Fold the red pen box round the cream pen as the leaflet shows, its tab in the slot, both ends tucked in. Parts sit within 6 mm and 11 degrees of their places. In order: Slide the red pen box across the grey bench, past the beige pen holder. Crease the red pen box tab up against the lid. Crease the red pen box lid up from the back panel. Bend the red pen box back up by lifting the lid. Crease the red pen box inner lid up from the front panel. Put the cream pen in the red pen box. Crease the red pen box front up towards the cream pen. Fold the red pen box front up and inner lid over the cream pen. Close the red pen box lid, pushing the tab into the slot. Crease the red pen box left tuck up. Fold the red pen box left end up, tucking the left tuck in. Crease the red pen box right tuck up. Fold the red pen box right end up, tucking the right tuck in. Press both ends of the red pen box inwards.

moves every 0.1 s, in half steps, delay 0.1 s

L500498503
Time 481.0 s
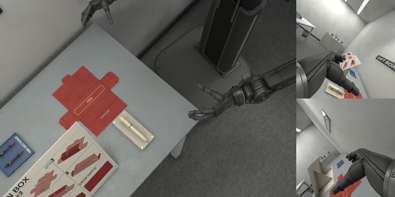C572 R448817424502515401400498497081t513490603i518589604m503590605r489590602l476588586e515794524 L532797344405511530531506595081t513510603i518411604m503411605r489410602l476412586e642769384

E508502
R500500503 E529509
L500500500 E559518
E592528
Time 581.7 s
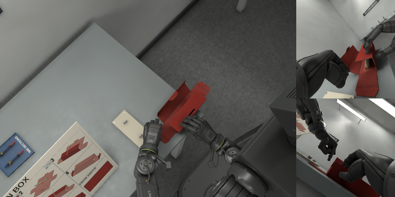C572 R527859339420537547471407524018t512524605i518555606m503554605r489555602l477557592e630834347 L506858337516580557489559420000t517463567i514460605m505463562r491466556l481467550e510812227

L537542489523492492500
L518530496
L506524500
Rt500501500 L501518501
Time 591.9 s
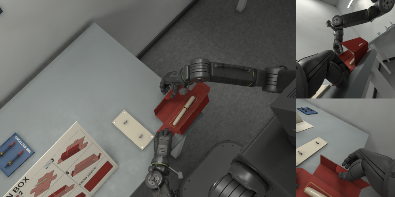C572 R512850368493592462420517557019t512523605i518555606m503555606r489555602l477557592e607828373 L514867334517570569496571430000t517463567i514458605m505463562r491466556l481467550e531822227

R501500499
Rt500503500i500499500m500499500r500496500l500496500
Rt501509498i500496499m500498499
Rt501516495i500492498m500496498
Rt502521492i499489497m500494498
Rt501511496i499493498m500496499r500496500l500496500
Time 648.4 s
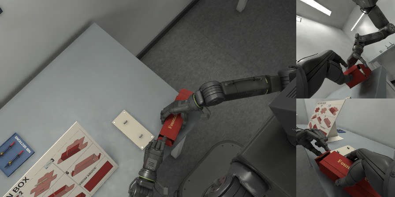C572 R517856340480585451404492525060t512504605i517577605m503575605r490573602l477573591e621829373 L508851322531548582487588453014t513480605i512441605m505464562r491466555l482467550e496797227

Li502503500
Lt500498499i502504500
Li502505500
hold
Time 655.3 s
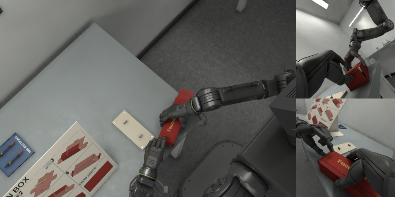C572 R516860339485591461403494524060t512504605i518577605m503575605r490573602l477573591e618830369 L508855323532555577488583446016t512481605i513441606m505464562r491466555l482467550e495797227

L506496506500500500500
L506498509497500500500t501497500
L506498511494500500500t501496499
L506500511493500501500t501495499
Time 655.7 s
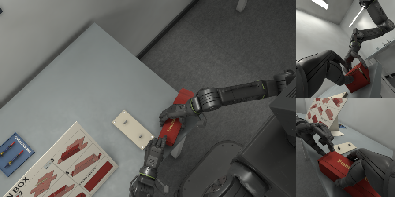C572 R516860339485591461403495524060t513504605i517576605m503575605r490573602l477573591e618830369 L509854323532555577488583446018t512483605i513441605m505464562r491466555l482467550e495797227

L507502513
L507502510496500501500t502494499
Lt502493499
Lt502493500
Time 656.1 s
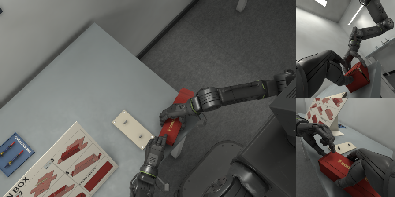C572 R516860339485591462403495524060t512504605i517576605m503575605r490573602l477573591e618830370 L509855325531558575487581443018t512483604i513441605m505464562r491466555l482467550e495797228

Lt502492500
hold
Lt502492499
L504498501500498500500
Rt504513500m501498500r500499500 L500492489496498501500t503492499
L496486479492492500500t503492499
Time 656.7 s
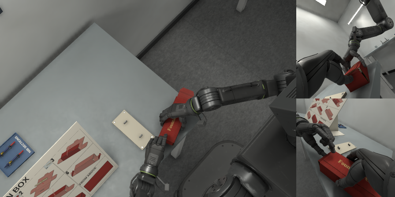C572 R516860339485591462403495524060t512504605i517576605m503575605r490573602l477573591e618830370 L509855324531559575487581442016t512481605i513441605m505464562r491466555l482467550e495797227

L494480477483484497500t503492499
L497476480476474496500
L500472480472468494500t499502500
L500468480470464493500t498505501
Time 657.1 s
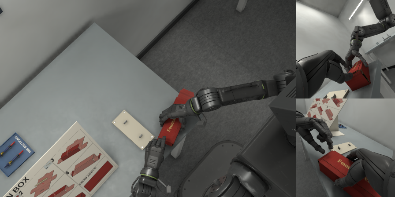C572 R516860339485591461403495524060t514504605i517576605m504575605r490573602l477573591e618830369 L508852321526564572493576435009t515474604i513441605m505464562r491466555l482467550e495791222

L501466479469464491500t498506501
Rt500513500 L500466480469464491500
L501466479469466491500
L503466480470466490500
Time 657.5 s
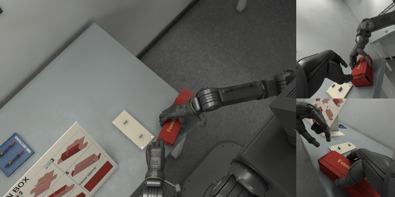C572 R516860339485591461403495524060t514504605i517577605m504575605r490573602l477573591e618830369 L507848318514576564511563423014t513479605i513441605m505464562r491466555l482467550e498784215

L504470484470466490500
L506480489472470491500
L504492493479480496500
hold
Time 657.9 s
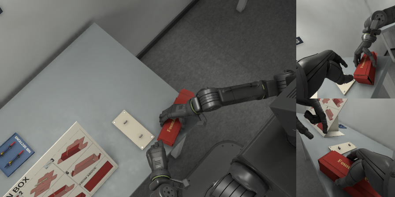C572 R516860339485591461403495524059t514504605i517577605m504575605r490573602l477573591e618830369 L506843315507585553530549418015t513480605i513441605m505464562r491466555l482467550e499777211

hold
hold
hold
hold
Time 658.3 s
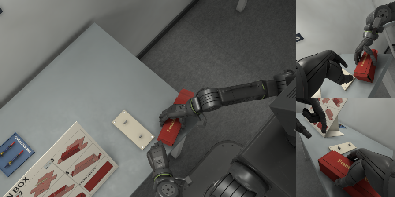C572 R516860339485591461403495524059t514504605i517577605m504575605r490573602l477573591e618830369 L506843314506587549534544417015t513480605i513441605m505464562r491466555l482467550e498776211

R503500497500502500500
R503500492500506500500
R501500487500508500500t499512500
R501502484500512500500
R500502483500514500500
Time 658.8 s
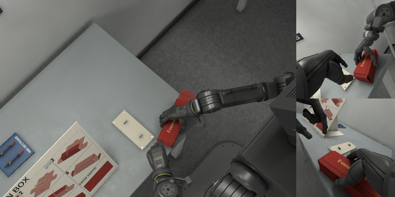C572 R516860337484591462404495527060t513504605i517577605m504575605r490573602l477573591e618831368 L506843314506587549534544417015t513480605i513441605m505464562r491466555l482467550e498776211

R501502482500516500500
R500502480500518500500
R501502482501520501500
R500502483501520501500
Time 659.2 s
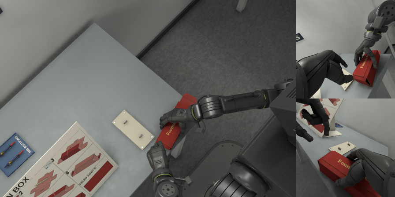C572 R516860335481591463407495536060t512504605i517577605m504576605r490574602l477573591e619833362 L506843314506587549534544417015t513480605i513441605m505464562r491466555l482467550e498776211

R501502484500518500500t502512500m499498500
R500502489500514500500
R501500493500512500500
hold
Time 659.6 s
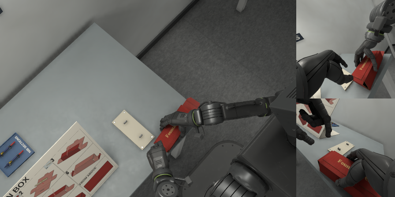C572 R515860332477591466411495545060t512504605i517577605m503576605r490574602l477573591e619834355 L506843314506587549534544417015t513480605i513441605m505464562r491466555l482467550e498776211

hold
hold
R503502500500502500500
hold
hold
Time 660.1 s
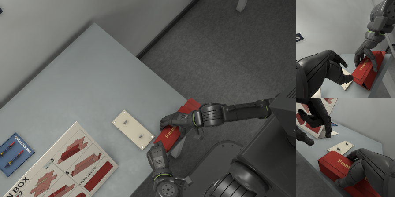C572 R515860332476591466412495547060t512504605i517577605m503576605r490574602l477573591e619834353 L506843314506587549534544417015t513480605i513441605m505464562r491466555l482467550e498776211

hold
Rt501506500i500496500m500499500r500499500
Rt499500500i499500500m500499500r499500500
Rt500499500i500501500m500501500r500501500l500501500
Rt500498500i500502500m500502500r500502500l500502500
Rt500498500i500502500m500503500r500503500l500503500
Rt500497500i500503500m500503500r500503500l501501500
Rt500492500i500507500m500508500r500509500l501506498
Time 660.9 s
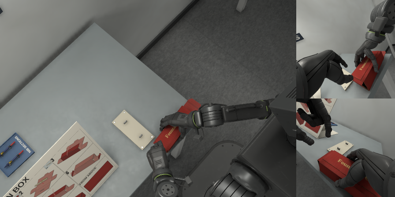C572 R515861332476591466412495547064t512502605i517579605m503578605r490576602l476575591e620834352 L506843314506587549534544417015t513480605i513441605m505464562r491466555l482467550e498776211

Rt500492500m500508500l500508496
Rr500507500l499510496
Rr500504500
Rl499504498
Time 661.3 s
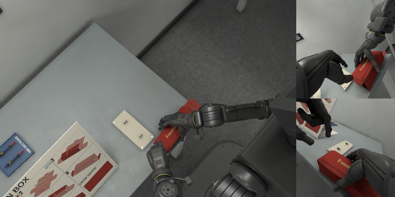C572 R515861332476591466412495547080t512493604i518586605m503586605r489584602l477582589e620834352 L506843314506587549534544417015t513480605i513441605m505464562r491466555l482467550e498776211

hold
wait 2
R501488501503494503500
R504470504507482510500e501494538
R511448514510472516500e508490565
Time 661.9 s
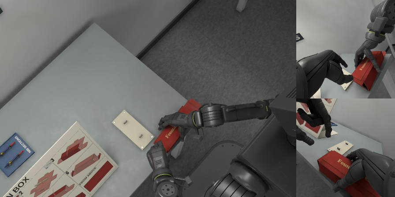C572 R515860332476591466412494547081t512493604i518586605m503586605r489587602l476585587e620834353 L506843314506587549534544417015t513480605i513441605m505464562r491466555l482467550e498776211

R523430526513466518500
R535426541513464518500
R545432554514462520500
R555444564514462520500
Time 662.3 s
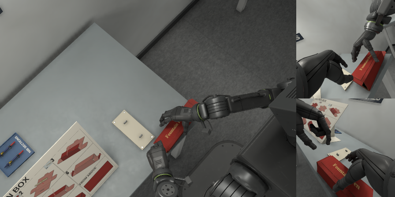C572 R518850336473591468406483530081t512493604i518586605m503586605r489587602l476585587e622832365 L506843314506587549534544417015t513480605i513441605m505464562r491466555l482467550e498776211

R561458572513462518500
R565470577513464518500
R566482578513464518500
R565490574513464518500
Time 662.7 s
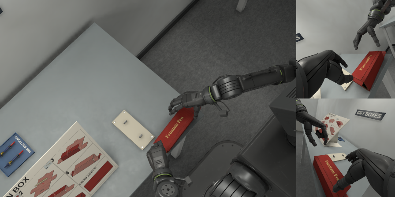C572 R527843347470591470405471508081t512493604i518586605m503586605r489587602l476585587e632822384 L506843314506587549534544417015t513480605i513441605m505464562r491466555l482467550e498776211

R559494568513462518500
R551498560513462518500
R544500550513462518500
R531500540510472516500
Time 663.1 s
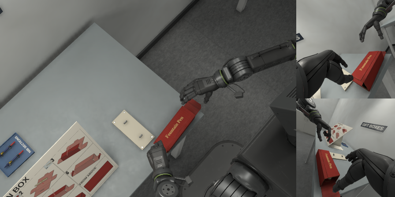C572 R537841358467589470409461484081t512493604i518586605m503587605r489587602l476585587e642805401 L507843314506587549534544417015t513480605i513441605m505464562r491466555l482467550e498776211

R517500526
hold
R504500501501498501500
hold
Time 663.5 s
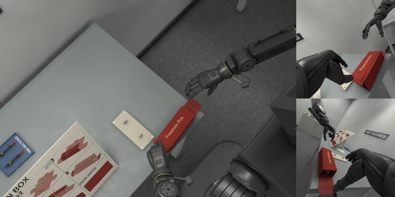C572 R540841364464588470415456472081t512493604i518586605m503587605r489587602l476585587e643794408 L507843314506587549534544417015t513480605i513441605m505464562r491466555l482467550e498776211

hold
hold
L508496503503502497500
L520490511507506493500
L538482521511514486500
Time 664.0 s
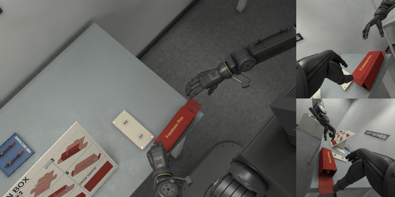C572 R540841364464588470415456471081t512493604i518586605m503587605r489587602l476585587e643793408 L507843314506587549534544417015t513480605i513441605m505464562r491466555l482467550e498776211

L559472531518522479500e504524504
L582466537520532472500e504534510
L602464537517542466500e506544514
Re496494504 L614470530509548466500
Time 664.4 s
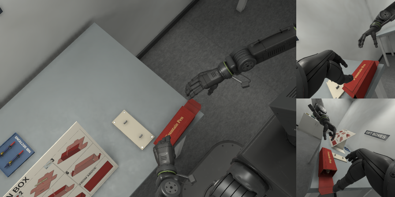C572 R540841364464588470415456471081t512493604i518586605m503587605r489587602l476585587e643793408 L516839319521581555529548417015t513480605i513441605m505464562r491466555l482467550e499780212

L617482522496552467500e508558523
L610498515482548473500e508564531
R501500499 L590516512466540483500e506566537
L562534512455524494500e507568544
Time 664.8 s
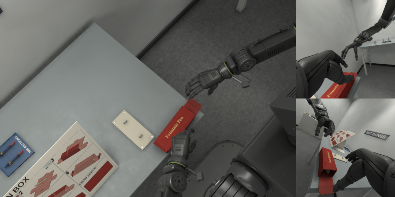C572 R540841364464588470415456471081t512493604i518586605m503587605r489587602l476585587e642793409 L535835323550574545514545412015t513480605i513441605m505464562r491466555l482467550e500789215

L527544518448504507500e505564548
L493544530448480515500e503560551
L462536541455460522500e503556554
L438522551466442525500e503550554
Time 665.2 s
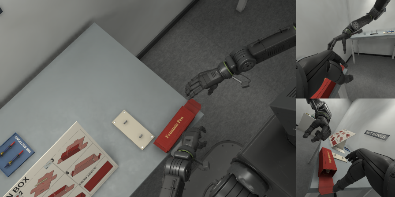C572 R540841364464588470415456471081t512493604i518586605m503587605r489587602l476585587e642793409 L543842325553583520507519402015t513480605i513441605m505464562r491466555l482467550e501800222

L425504555479432524500e503544551
L421488553493428521500e503538548
L426476548503430517500e503532542
L436470538508440514500e501526535
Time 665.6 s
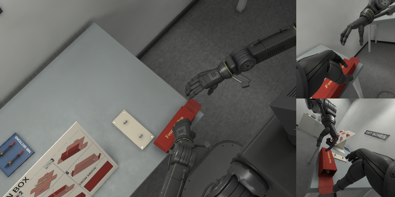C572 R540841364464588470415456471081t512493604i518586605m503587605r489587602l476585587e642793409 L531844334535591521539506408015t513480605i513441605m505464562r491466555l482467550e502807231

L452472528510454510500e501518527
L472480517507472507500e501510518
L487490507e503506508
Le501502504
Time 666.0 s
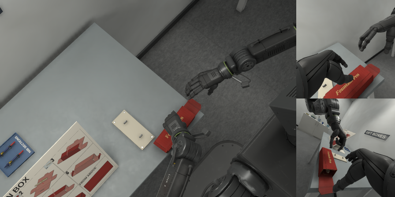C572 R540841364464588470415456471081t512493604i518586605m503587605r489587602l476585587e642793409 L521840340521592533563513424015t513480605i513441605m505464562r491466555l482467550e502811236

hold
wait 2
Rt500499500i499501500m500492500r500497500
Rt500498499i497502499m501471493r500481498l501490504
Rt500497499i496502499m501455474r501454482l504465501
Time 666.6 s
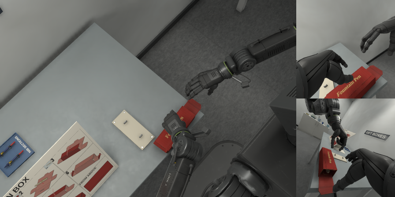C572 R540841364464588470415456471081t512493604i517587605m503585605r489586602l476585587e642793409 L521840340520592534565514425015t513480605i513441605m505464562r491466555l482467550e502811236

Rm502461462r502452460l506450481
Ri498503499m501480469r502470457l504461461
Rm500494482l502483464
Rm501498494l500500481
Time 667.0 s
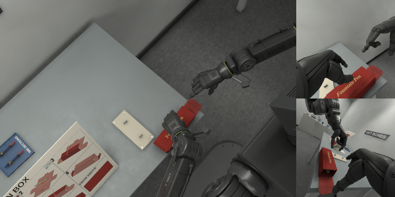C572 R540841364464588470415456471059t512490603i514587605m505538570r491534567l482534571e642793409 L521840340520592534565514425015t513480605i513441605m505464562r491466555l482467550e502811236

Rm500500496l500501493
Rr500500499l500501497 Li500499500
Lt500505501i500494502m500500506r500501502
Lt500515501i501487501m499493523r500503513l501502506
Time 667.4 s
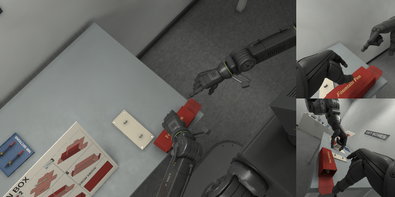C572 R540841364464588470415456471061t512490603i513589604m505537563r492534556l482533551e642793409 L521840340520592534565514425015t513480605i513441605m505464562r491466555l482467550e502811236

Lt500524500i501477500m497470539r498488537l500498525
Lt500525498i504477498m498450535r496456545l496476539
Lt500517497i502484497m499455519r498443531l492448529
Li503493498m500475504l494452512
